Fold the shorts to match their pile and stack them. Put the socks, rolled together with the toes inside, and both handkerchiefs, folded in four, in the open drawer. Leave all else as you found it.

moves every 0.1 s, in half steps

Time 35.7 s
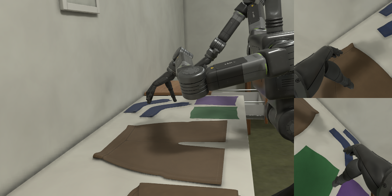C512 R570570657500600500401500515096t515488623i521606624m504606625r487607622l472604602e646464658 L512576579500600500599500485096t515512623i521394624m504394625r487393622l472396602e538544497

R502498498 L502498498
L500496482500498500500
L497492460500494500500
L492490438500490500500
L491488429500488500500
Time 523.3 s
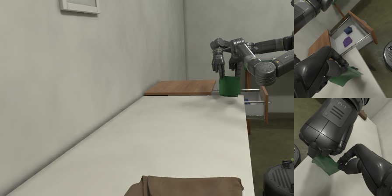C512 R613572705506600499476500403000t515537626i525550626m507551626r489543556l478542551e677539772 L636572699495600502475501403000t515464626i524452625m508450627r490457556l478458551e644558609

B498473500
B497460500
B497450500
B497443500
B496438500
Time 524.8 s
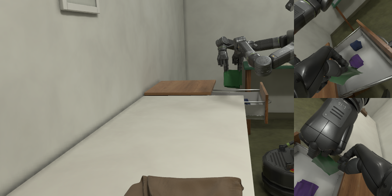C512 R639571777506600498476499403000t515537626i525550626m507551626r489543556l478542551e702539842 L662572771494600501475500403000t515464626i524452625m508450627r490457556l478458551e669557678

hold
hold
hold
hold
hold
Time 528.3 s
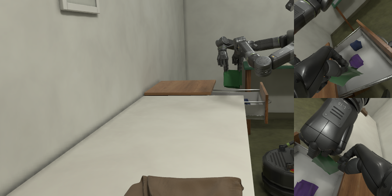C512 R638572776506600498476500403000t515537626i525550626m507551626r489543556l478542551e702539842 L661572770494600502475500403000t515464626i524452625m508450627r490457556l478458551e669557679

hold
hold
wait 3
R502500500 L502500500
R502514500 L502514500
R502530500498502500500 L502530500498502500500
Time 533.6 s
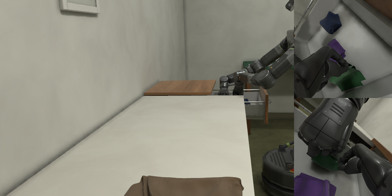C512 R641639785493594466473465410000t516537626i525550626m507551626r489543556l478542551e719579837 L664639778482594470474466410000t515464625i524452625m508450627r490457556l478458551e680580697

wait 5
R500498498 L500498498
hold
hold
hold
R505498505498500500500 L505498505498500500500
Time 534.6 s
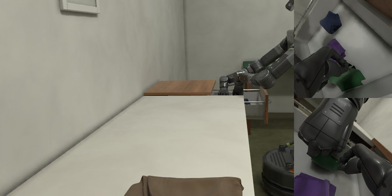C512 R640639785493594466473465410000t516537626i525550626m507551626r489543556l478542551e719579837 L663639778482594470474466409000t515464625i524452625m508450627r490457556l478458551e680580697

R507502511 L506502513
R508506517498500500500 L508504517496500502500
R508508519496502502500 L508506519496500502500
R508508519496502502500 L508508519496500502500
R508510519496500502500 L508512519496500502500
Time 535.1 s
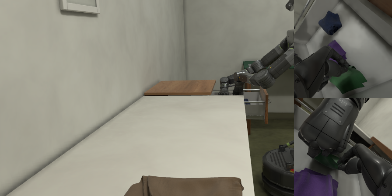C512 R642641789492593464472463411000t515537626i525550626m507551626r489543556l478542551e721580838 L665640782481593468474464410000t515464625i524452625m508450627r490457556l478458551e681581702

R508512519496500500500 L509514521496500500500
R509514521496500500500 L509514521496500500500
R508516519 L506514519
R506518515498500502500 L506516515498500502500
R503518508 L505518507
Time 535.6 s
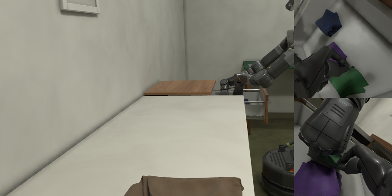C512 R644645794491592461473460413000t515537626i525550626m507551626r489543556l478542551e722581837 L666645788480591465475460412000t515463625i524452625m508450627r490457556l478458551e682582709

R502516502498500500500 L502518502
R501514496 L500516496
R501514494 L499514494
L501508496
hold
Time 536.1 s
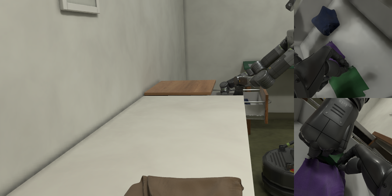C512 R644649795491591460473459413000t515537626i525550626m507551626r489543556l478542551e720581833 L666649788480591464475460412000t515463625i524452625m508450627r490457556l478458551e684583710

hold
hold
R500498498m499493496 L500498498m498509495
Rt500511496i498498499m499498497r500499502l500499501 L500498496t501489497i499500500m498503497r500501502l500501501
Rt500499498i500510501m499508499r500498506l501499502 Lt501501498i500490501m499491498r500501503l500501503
R500498498t500490498i499512499m500515499r500499506l501498507 L500496498500498500500t500509499i500483500m500484498r500502508l501503506
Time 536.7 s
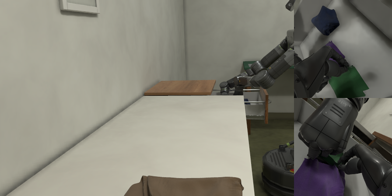C512 R644649794491591460473459413000t515538625i524552626m506553625r490542558l478541552e719581833 L666649787480591464475460412000t514462625i524449626m507448626r490458558l478459552e684583710

Rt500488499i500516500m500515500r500499508l501499505 L500496498t501512499i500483500m499483499r500501505l501502507
R500496498l500499503 Lm499489500
Ri500507500m500504500r500499503l500500502 L500498496m499496500r500500502
R500496496502500502500t500499500r500500501 Lt500501500r500500502l500500502
Rr500500501
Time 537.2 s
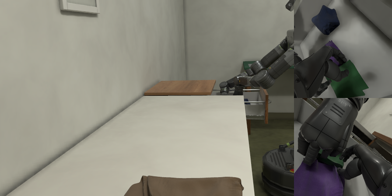C512 R643649794490591460473459413027t515526624i524567625m506568625r490540565l478540558e719581833 L666649787480591464476460412027t515474624i524433626m506432625r490459564l479461559e684583710

Rl501500501 Lr500500502
hold
hold
R502490502504500498500l500499501 L504488500504500500500
R502480504507500495500 L506480501508502497500
R500472504511500495500 L506474501512502497500
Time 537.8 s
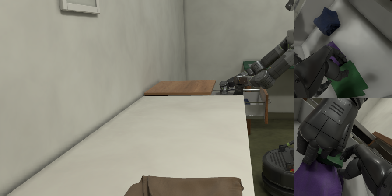C512 R643648795492592463472462412027t515526624i524568625m506568625r490541566l479539559e720581835 L666647787481592467475462411026t515474624i524432626m506432625r490459566l478461560e683583708

R500472502511500495500 L506472501513500494500
R500468500512500497500e502482530 L504470498513500494500
R500466498514500496500e500480530 L503468496513502494500
R501466494513500494500 L503466494513502494500e490494471
R501468494513500494500 L503466494513500494500
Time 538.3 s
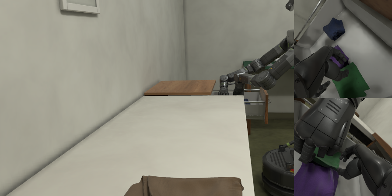C512 R643640795496596474471474408027t515526624i524568625m506568625r490541566l478539560e721577843 L668640788485596478472475407026t515474624i524432626m506432625r490459566l478461560e682583701

R499466494513498494500 L501466492512500497500
R499468492511498495500 L503470492512500497500
R499472490510500497500 L503474490509500495500
R501478492508500497500 L501478492507500495500
R501486496 L500486496506500497500
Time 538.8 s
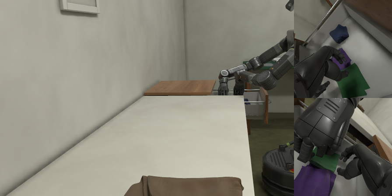C512 R643633794500599484471484406027t515526624i524568625m506568625r490541566l478539560e719572845 L668633786489599488472485405026t515474624i524432626m506432625r490459566l478461560e681582695

R502494498502500500500 L502494498
hold
hold
R500478500502500500500t500496500i500503500m500503500 L500480498502500500500t500503500i499497499m500497500
R500456498504500498500t500491500i500509500m500509500 L501458496504500500500t500509500i499492499m500492500
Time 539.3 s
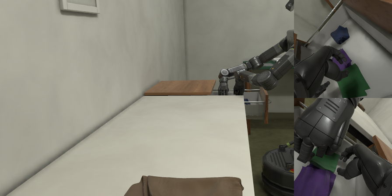C512 R643632794501599485470486406028t515526624i524568625m506568625r490541566l478539560e719571846 L668631786489599489471487405027t515474624i524432626m506432625r490459566l478461560e681582694

R499440494506500497500t500486500i500514500m500514500 L501442496506500499500t500514500i500486500m500487500
R501436492508498497500t500483500i500517500m500517500 L505438493506500497500t500517500i500483500m500483500
R501428494508498497500t500482500i500518500m500518500e486460518 L505430493506500497500t500518500i500482500m500482500
R501426496508500497500t500486500i500513500m500513500e486456518 L505426491508500497500t500514500i500486500m500486500
R501422494508500497500 L507424493508500497500t500509500i500492500
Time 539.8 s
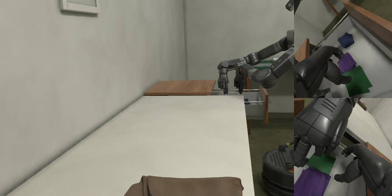C512 R643617793503600491471492405070t515505624i524590625m507590625r490541566l478539560e716562851 L669617785491599495471492405069t515495624i524411625m506411625r490459566l478461560e678578690

R501418492 L509420491506500497500
R503418494504500498500 L513418490504500498500
R505416493504500500500 L515418490502500498500
R507416491 L519418490502500498500
R509420491502500498500e489458507 L521422487
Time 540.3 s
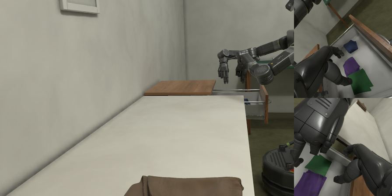C512 R643593791504600495471496404080t515499624i524594625m507594625r490541566l478539560e713553854 L672594782493600499471497404080t515501624i524406625m506406625r490459566l478461560e674571689

R511422491 L523424487502500500500
R511426491504500498500 L525426487502500498500
R511432491 L525430487502500498500
R509438491 L523438487502500500500
R509446493502500500500 L523446489502500500500
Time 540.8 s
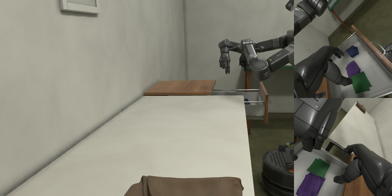C512 R646575789505600497471499404080t515499624i524594625m507594625r490541566l478539560e711543855 L678575779494600501471499404080t515501624i524406625m506406625r490459566l478461560e670564689

R509452495 L521454489
R505470495 L513472494
R504488498 L506488497
hold
hold
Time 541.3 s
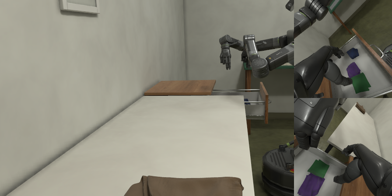C512 R647569788505600498471500404080t515499624i524594625m507594625r490541566l478539560e710540855 L680569778494600502471500404080t515501624i524406625m506406625r490459566l478461560e668561690

hold
hold
hold
hold
hold
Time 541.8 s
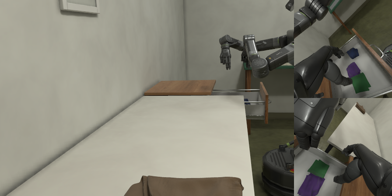C512 R647569788506600498471500404080t515499624i524594625m507594625r490541566l478539560e710540855 L680569778494600502471500404080t515501624i524406625m506406625r490459566l478461560e668561690

hold
hold
hold
hold
hold
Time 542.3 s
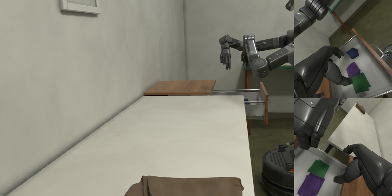C512 R647569789506600498471500404080t515499624i524594625m507594625r490541566l478539560e710540855 L680569778494600502471500404080t515501624i524406625m506406625r490459566l478461560e668561690

done
